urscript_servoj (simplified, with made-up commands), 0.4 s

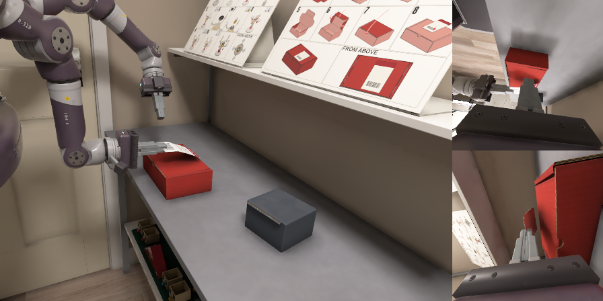R joints -42 28 78 72 43 -84 -93, 481 -12 113, 100 -1 -8, -8 -1 -100, 0. L joints 10 44 18 70 -142 -64 56, 538 150 159, -4 -57 -82, 100 -4 -1, 0. Torso joints 661. Base. Camera 189 -820 454, 50 79 -37, 86 -51 7
right: servoj([-0.7373, 0.4828, 1.3573, 1.2515, 0.7538, -1.4606, -1.6157])
right: rq_move(254)
left: servoj([0.1792, 0.7625, 0.3076, 1.2182, -2.4750, -1.1211, 0.9707])
left: rq_move(255)
set_torso([0.661])
set_base([0.000, 0.000, 0.0000])

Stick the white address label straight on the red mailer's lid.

right: servoj([-0.7359, 0.5297, 1.3573, 1.2174, 0.7516, -1.4692, -1.6064])
right: rq_move(255)
left: servoj([0.1088, 0.7789, 0.3112, 1.2101, -2.4462, -1.0787, 1.0090])
set_base([0.000, 0.000, -0.0001])
